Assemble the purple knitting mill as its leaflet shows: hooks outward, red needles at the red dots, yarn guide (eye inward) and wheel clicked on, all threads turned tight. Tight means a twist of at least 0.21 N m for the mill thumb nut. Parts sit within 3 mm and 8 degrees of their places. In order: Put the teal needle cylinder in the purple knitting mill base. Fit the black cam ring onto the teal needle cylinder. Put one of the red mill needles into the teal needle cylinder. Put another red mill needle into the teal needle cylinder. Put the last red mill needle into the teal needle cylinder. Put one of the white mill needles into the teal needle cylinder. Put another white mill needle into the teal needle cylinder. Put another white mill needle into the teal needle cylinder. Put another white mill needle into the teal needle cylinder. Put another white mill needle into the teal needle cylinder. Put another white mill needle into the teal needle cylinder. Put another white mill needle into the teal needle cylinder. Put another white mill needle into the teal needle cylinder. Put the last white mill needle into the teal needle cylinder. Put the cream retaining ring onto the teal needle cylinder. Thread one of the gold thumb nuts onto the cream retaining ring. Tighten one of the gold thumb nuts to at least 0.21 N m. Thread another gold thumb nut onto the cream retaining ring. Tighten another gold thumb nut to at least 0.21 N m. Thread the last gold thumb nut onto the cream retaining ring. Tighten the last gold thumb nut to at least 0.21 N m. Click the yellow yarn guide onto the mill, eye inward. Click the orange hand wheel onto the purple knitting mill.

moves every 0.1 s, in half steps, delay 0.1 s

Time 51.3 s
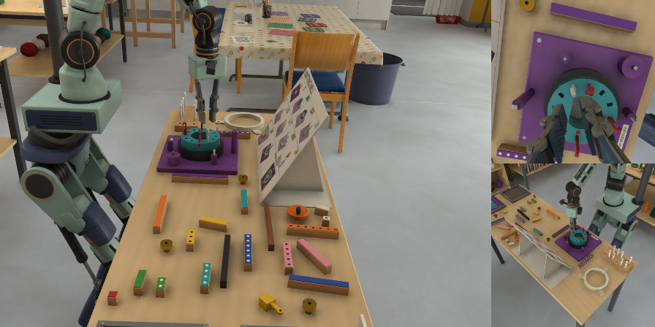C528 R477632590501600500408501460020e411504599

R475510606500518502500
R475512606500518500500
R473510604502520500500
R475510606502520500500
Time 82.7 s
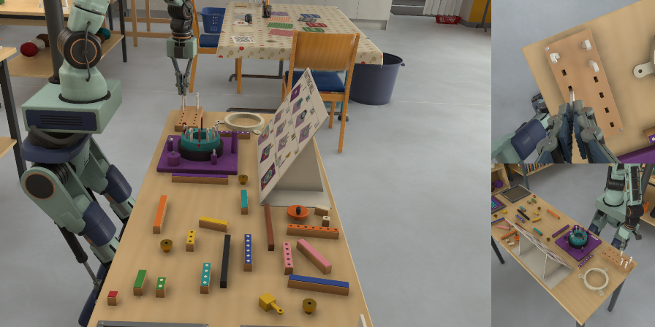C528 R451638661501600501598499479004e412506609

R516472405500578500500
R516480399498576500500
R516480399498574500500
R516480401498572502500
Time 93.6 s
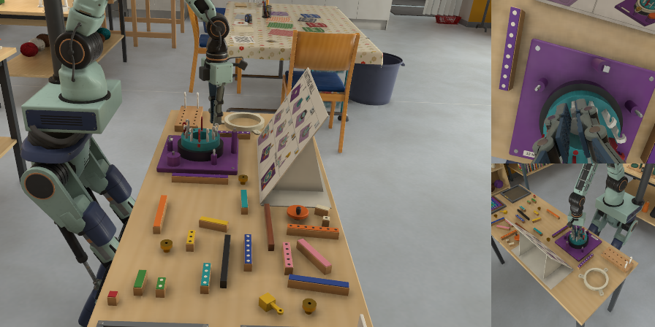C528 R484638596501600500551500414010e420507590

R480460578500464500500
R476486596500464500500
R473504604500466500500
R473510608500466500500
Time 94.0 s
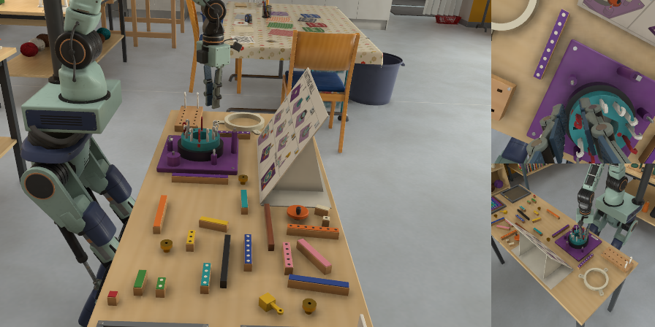C528 R479632614501600500571499430020e416505594

R471510607500466500500
R473510606502468502500
R473510606502468502500
R475510606502468500500
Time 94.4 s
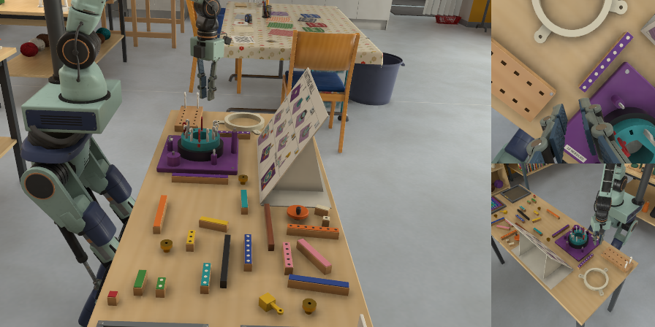C528 R473634637500600500586499450020e419507601

R473510606502466500500
R473508610502466500500
R473510608502468500500
R473512608502466500500
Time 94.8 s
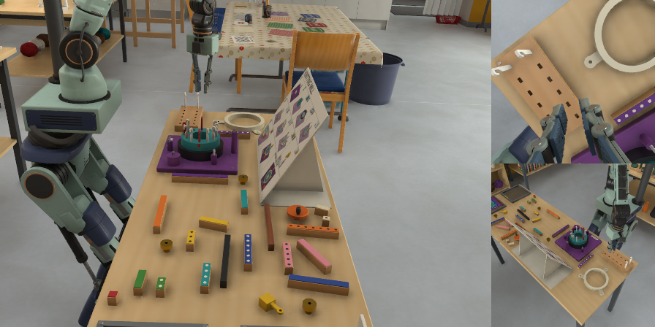C528 R467636661500600500596500473020e425511610

R477526594502466498500
R481546570502468498500
R489558543502474500500
R496556518
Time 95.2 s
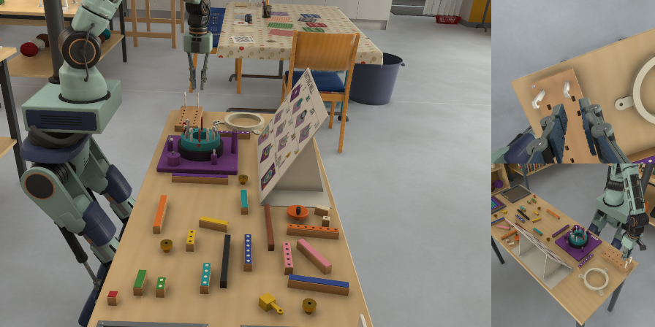C528 R462645680500600500600500499020e432518620

R500540502
hold
R500502500
hold
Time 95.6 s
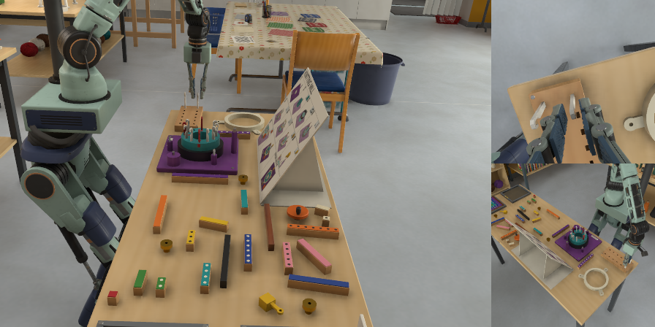C528 R462650680500600501600500500020e434520622

hold
R500500500500500500480
hold
hold
hold
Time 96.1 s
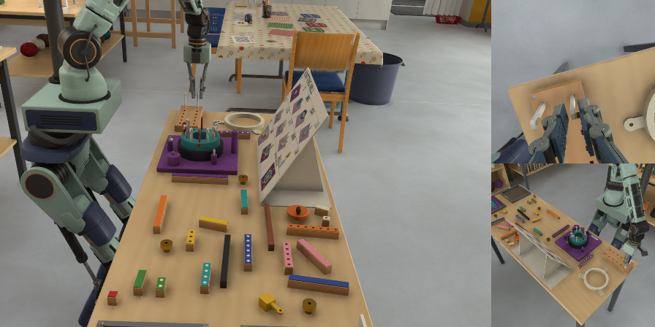C528 R462650680500600501600500500006e434520622

hold
hold
R500488500
R500468500
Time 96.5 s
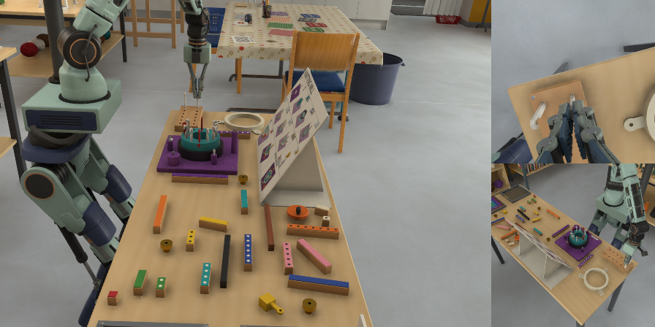C528 R462650680500600501600500500004e434520622

R501448492500516500500
R503438476500544500500
R502444452498568500500
R503458426498582500500
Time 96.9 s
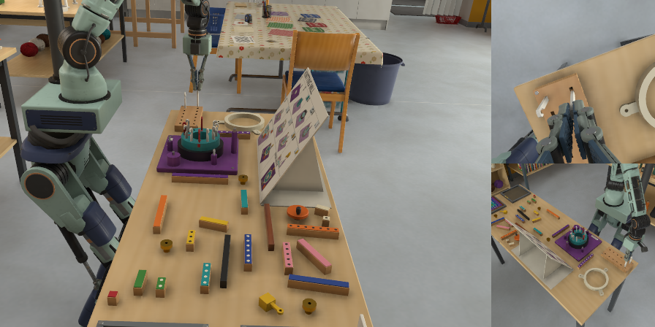C528 R462639677501600501598499478004e425513616

R505472406500586500500
R506478398500584502500
R505482396500584502500
R504484398498584502500
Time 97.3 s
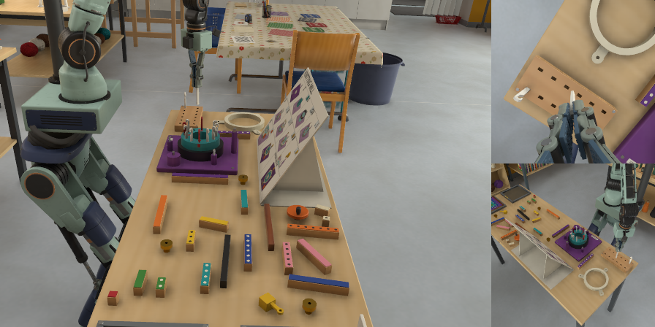C528 R463632653501600501559500419004e414506606

R504484400498582502500
R507484396498582500500
R506484400498580500500
R504482398498582500500
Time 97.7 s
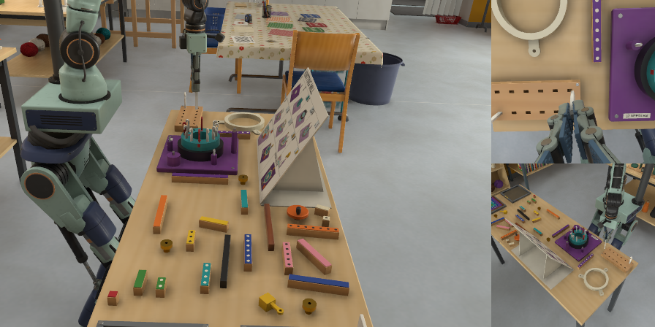C528 R465629634501600501509501400004e405502599

R504484398498584500500
R504486398498584500500
R506494404500584502500
R504506418500582502500
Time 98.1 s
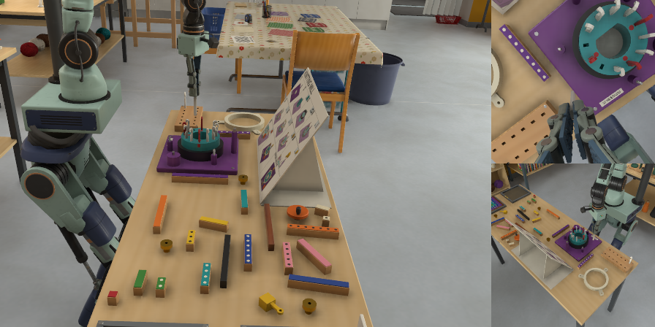C528 R466626612501600501449501414004e399501594

R503518438498572500500
R502526468498552500500
R501522488498532500500
hold
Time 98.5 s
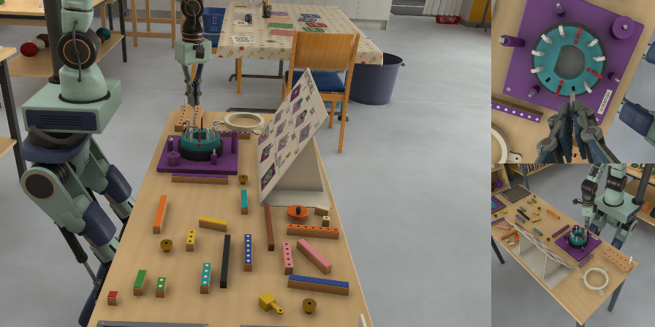C528 R466630601500600501415501448004e402501594

R500502500
hold
R500500500
R500502500
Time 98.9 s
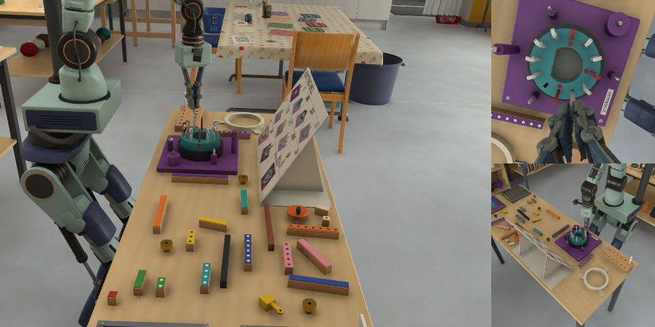C528 R466631601501600500414501450004e402501594

R500506500
R500510500
R500514500
R500522500
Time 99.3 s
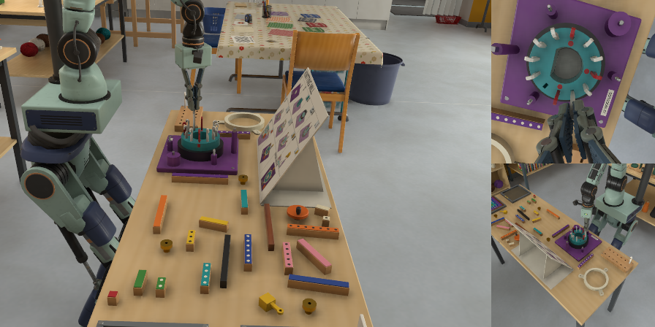C528 R466633601501600500414501450004e404502594

R500534500
R500542500
R500544500
R500534500
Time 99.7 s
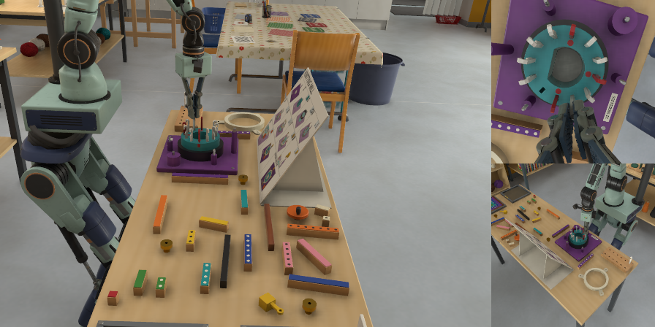C528 R467641601500600500414500449004e411504595

R500516500
hold
hold
R500500500500500500510
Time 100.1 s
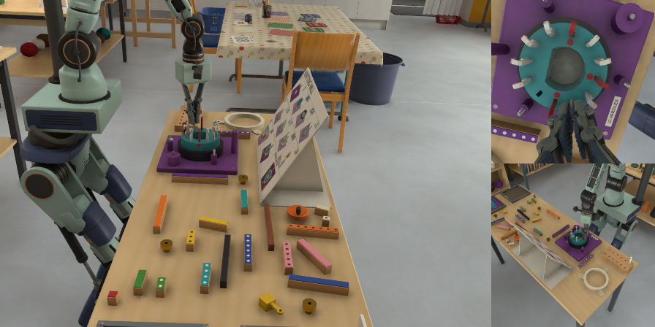C528 R466643601501600500414501449004e413504596

R500500500500500500504
hold
hold
R500496500
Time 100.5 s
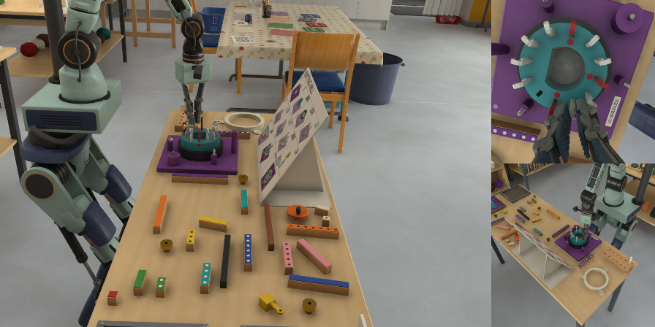C528 R466644601501600500414501449010e413504596

R500478500
R499456506500502500500
R494446530500508500500
R489450557500516500510
